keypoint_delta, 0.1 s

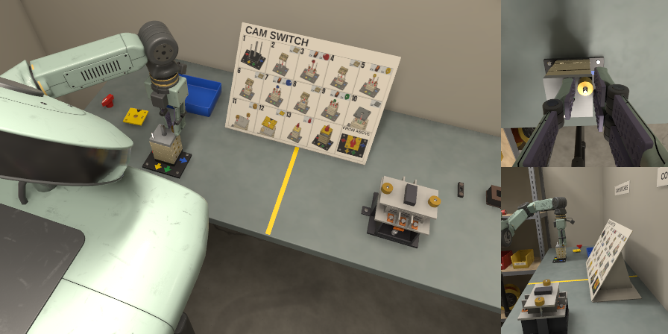R -180 757 695, 0 100 0, 93 0 -36, 21. Base. Camera 885, 2 80 59, 100 -2 0

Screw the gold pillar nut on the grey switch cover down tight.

R500500500510500487490500513
